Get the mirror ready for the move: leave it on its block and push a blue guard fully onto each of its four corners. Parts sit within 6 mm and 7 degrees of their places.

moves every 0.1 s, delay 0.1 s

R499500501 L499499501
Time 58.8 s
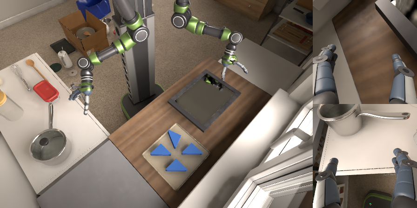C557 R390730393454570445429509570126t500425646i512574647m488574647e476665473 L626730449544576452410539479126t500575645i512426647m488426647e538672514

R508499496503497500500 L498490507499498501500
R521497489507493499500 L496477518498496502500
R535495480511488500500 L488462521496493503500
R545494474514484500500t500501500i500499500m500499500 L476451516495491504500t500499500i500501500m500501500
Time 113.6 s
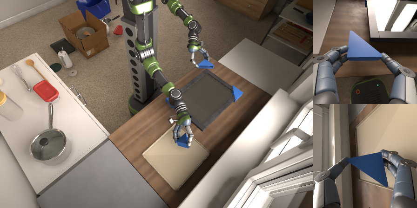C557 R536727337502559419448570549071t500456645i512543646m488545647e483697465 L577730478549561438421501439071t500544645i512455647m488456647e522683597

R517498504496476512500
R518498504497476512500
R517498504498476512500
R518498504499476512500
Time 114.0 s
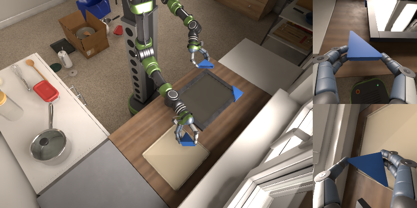C557 R542726338514556418431565533071t500456645i512543646m488545647e483697466 L577730478549561438421501439071t500544645i512455647m488456647e522683597

R517499503499476513500
R518499504499477514500
R517499503500477514500
R518498504500477514500
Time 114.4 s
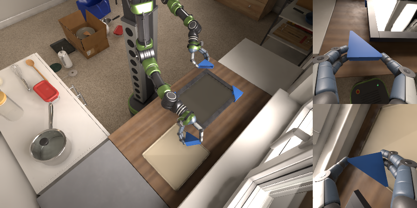C557 R548726339528558423416553510071t500456645i512543646m488545647e484697464 L577730478549561438421501439071t500544645i512455647m488456647e522683597

R517498503501478515500
R517499504501478515500
R518499503502478516500
R518500504503478516500
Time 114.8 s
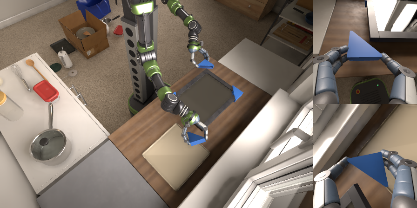C557 R554726340535563431409539489071t500456645i512543646m488545647e486697458 L577730478549561438421501439071t500544645i512455647m488456647e522683597

R518500504503479517500
R518500504503479517500
R517500504504480517500
R517501504505480517500
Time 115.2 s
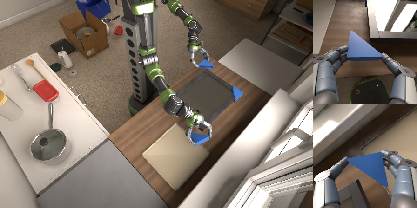C557 R559726341538570440408525472071t500456645i512543646m488545647e490696450 L577730478549561438421501439071t500544645i512455647m488456647e522683597

R517502505506481518500
R516503505506481518500
R515504505507483517500
R512504505507485515500
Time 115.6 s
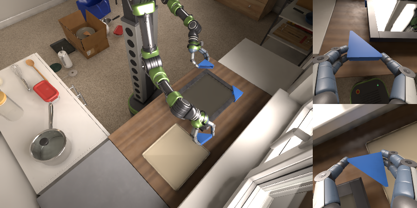C557 R565728343534581453413509451071t500456645i512543646m488545647e495694440 L577730478549561438421501439071t500544645i512455647m488456647e522683597

R509504504506489513500
R506503504505492510500
R503502503
hold
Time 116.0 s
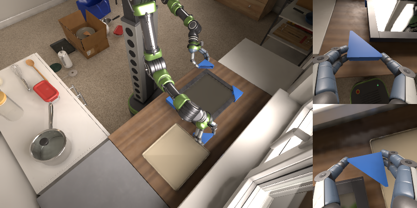C557 R568730344528588462419500442071t500456645i512543646m488545647e499691433 L577730477549561438421501439071t500544645i512455647m488456647e522683597

hold
hold
R500499505500499500500 L499499498
R500498509500498500500 L500499494
R500498514 L500499491
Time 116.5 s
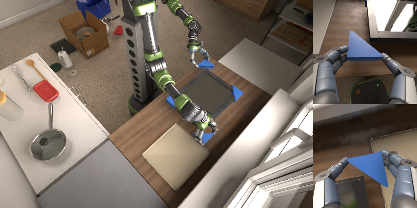C557 R568730345527589463420500441071t500456645i512543646m488545647e500691432 L577730477549561438421501439071t500544645i512455647m488456647e522683597

R500498516 L500499489
R500499518 L500499488
R500499520 L499499486
R500499519 L499499484
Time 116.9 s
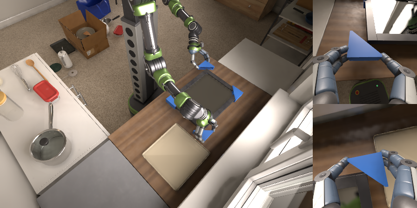C557 R568730349528589463421500439071t500456645i512543646m488545647e499692435 L577730474549561438421501438071t500544645i512455647m488456647e525685596

R499499519 L499499482
R499500515 L499499483
Rt500515499i500487499m500483499 L499499485
L499499489500501500500
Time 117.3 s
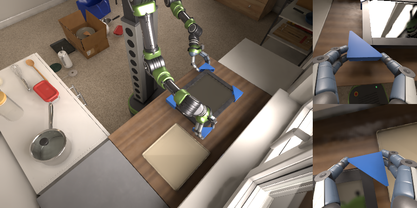C557 R568730353528589463421499439071t500456645i512543646m488546647e498693438 L577730469549562438421501438071t500544645i512455647m488456646e529687593

R500500505
L499499496
Rt500515498i500485499m500481498
hold
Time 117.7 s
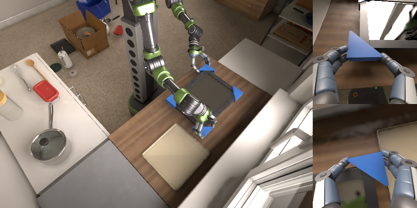C557 R569730354528589463421499439071t500457645i512544647m488546647e498693439 L577730467549562439421501438071t500543645i512454646m488456646e531688592

Lt500487499i500516498m500514498
Rt500511499i500488499m500486499 Lt500490499i500512499m500511499
R499500503t500504500i500496500m500495500 L500499500t500497500i500504500m500504500
R499500502501502501500t500499500i500501500m500501500 L500500502500502500500t500501500i500499500m500499500
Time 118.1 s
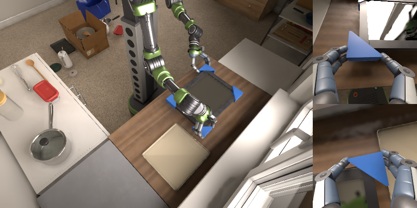C557 R569730354528589463421499439071t500457645i512544647m488547647e498693439 L577730466549562439421501438072t500543645i512454646m488455646e531688591

R500500499503508501500t500498500i500502500m500502500 L500501504499507500500t500502500i500498500m500498500
R501499495505516502500t500497500i500503500m500503500 L501502507498514499500t500503500i500497500m500497500
R502499491507522503500t500496500i500504500m500504500 L501502509497520499500t500504500i500496500m500496500
R501498489507525503500t500501500i500496500m500501500 L501501510496523499500t500499500i500505500m500505500
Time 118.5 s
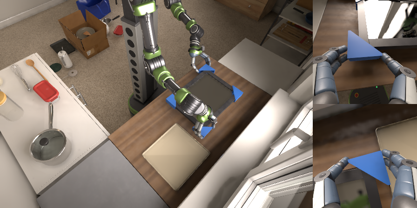C557 R569730354523590464416500446078t500453645i512547647m488550647e498693439 L577730467544561435417501445078t500547645i512451646m488453646e529688590

R497499491505525503500t500501500i500495500m500501500 L504500508497522500500t500499500
R493500494503524501500m500501500 L507500506498520500500
R489502496501523501500t500501500i500499500 L509500505499518500500t500499500i500501500m500501500
R487502497500523500500t500512500i500493500m500492500 L510500505499517500500t500488499i500508500m500508500
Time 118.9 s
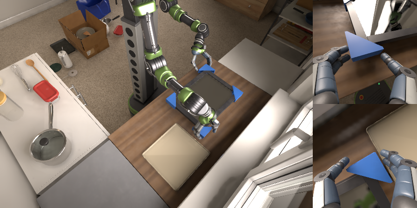C557 R568730350511593465405500470076t500454645i512544647m488552647e500692437 L578731469528559424406500465073t500547645i512455646m488457646e522689583

R486502497499523500500t500504500i500497500m500498500 L511500505500516500500t500477497i500516499m500515499
R487502499499522500500m500491500 L511500504500515500500t500473495i500521498m500520498
R491501504499517500500i500501500 L508500499500512500500t500506501i500498501m500495501
R496500509 L503500493t500515503i500493501
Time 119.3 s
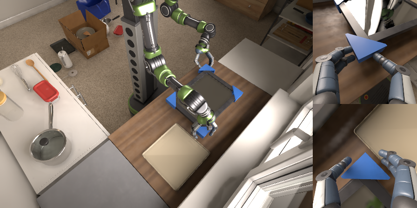C557 R563731349502593463400500494067t500459645i512540647m488546647e499693440 L581731471515559420402500481040t500526643i512466646m488472645e523692574

R500499513 L500500487t500519503i500491501
R502500515 L498500485t500508501m500495500
R502499517 L497500485t500501500
R503500518m500498499 L497500485i500502500
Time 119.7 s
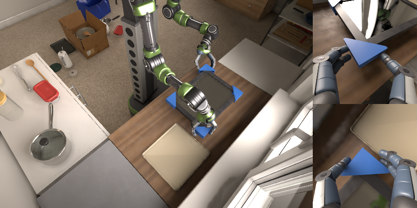C557 R563731352500592462400500500067t500458645i512541647m488544647e498694444 L582731467511559420401500486071t500544646i512454647m488459647e527694570

R503500520m500496499 L497499484500500500500i500505500
R504501521m500494499 L498499483t500498500i500507500
R504501524t500502500m500492499 L498499482i500509500
R504501526m500491499 L498499483t500498500i500510500
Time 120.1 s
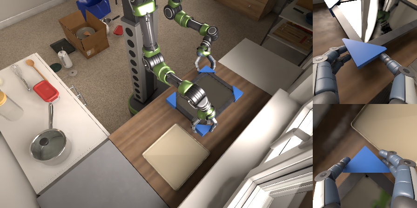C557 R564731356500592461400500500070t500456645i512541647m488547647e496695446 L581731463511559420401500486071t500543646i512452646m488459647e529694570

R504501524m500490499 L498499485t500497500i500512500
R503501521t500503500m500488499 L498499488i500513500
R503501517m500487499 L498499491i500514500
Rm500484499 Li500517501
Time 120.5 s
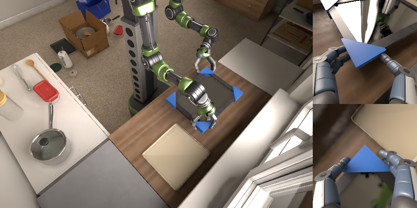C557 R565731361500592461400500499071t500457645i512541647m488549647e495696449 L581731460512559420401500485073t500543645i512450646m488457647e532695569

Rm500482499 Li500520501
Rt500504500m500481498 Lt500497500i500523500m500504500
Rm500479498 Li500525500m500505500
Rm500478498 Lt500497500i500527500m500506500
Rm500476497 Li500529499
R502501509m500475497 L499499494i500531499m500507500
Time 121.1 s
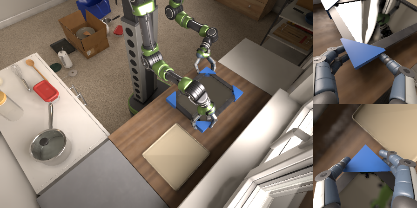C557 R565731361500592461400500498071t500457645i512541647m488549647e495696450 L581731460512559421401500484073t500543645i512449646m488456646e532695570

R500501501m500473497 L500499499i500533498m500507500
R498501492t500503500i500502500m500474497 L502499505t500496501i500534498m500507500
R495500488t500503500m500474496 L504498510i500535497m500507500
R493497487t500500501i500505500m500478497 L505496513t500499501i500528498m500499500
R493491489t500499501m500484498 L504490513m500493500
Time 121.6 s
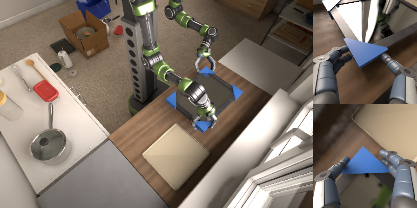C557 R564731360500592462400500499068t500456645i512542647m488541646e495695448 L581731462512559420401500485068t500546646i512459647m488462647e531695570

R494482493t500499500i500503500m500491499 L500482511t500497500i500515497
R490470499t500490500i500509500m500506501 L492470513t500507500i500499500m500487500
R484460506t500482500i500517500m500522503 L484461516t500518500i500485502m500481500
R475453512t500477500i500519500m500538503 L475454521t500524500i500460503m500475500
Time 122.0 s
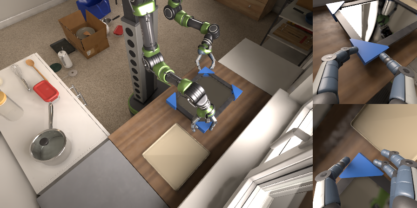C557 R563727357500593462400500499066t500454646i512547647m488528645e496695447 L582727465511559420401500486063t500545646i512476645m488454647e529694570

R469451517t500480500i500521500m500538501 L468451525t500521500i500457501m500478500
R468454519i500514499m500526498 L466454526i500468498m500486499
R471459518t500492499i500508499m500513498 L469459524t500508499i500484497
R477468514 L475468519i500494498
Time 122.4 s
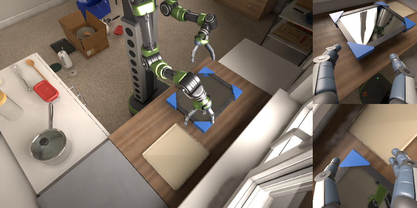C557 R554713361500592462400500500125t500428646i512572647m488569648e494696448 L574713472512559420401500486125t500572646i512432649m488427647e522691577

R484477510i500501500 L482477513
R490486506 L490486508
hold
L498497502
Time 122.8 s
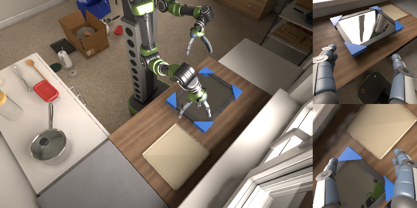C557 R548704364500592462400500500126t500424645i512574646m488574647e493696449 L567704476512559420401500486126t500576645i512427647m488426646e517688582

hold
L499499501
hold
hold
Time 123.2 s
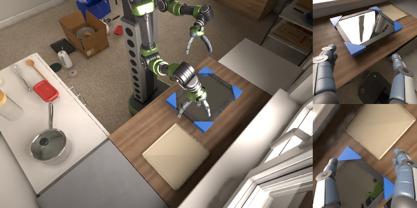C557 R548704364500593462400500500126t500424645i512574647m488574647e493696449 L567704477511559420401500486126t500576645i512427647m488426646e517688582

hold
hold
hold
hold
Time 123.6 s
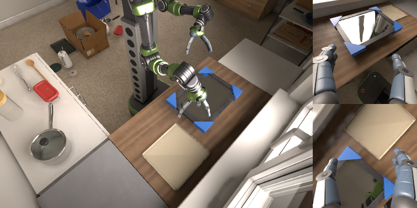C557 R548704364500593462400500500126t500424645i512574647m488574647e493696449 L567703477511559420401500486126t500576645i512427647m488426646e517688582

hold
hold
hold
hold
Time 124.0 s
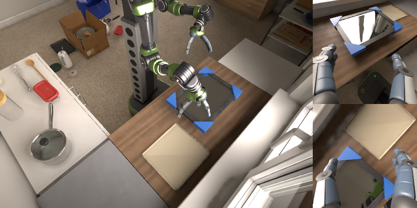C557 R548704364500593462400500500126t500424645i512574647m488574647e493696449 L567703477511559420401500486126t500576645i512427647m488426646e517688582

done
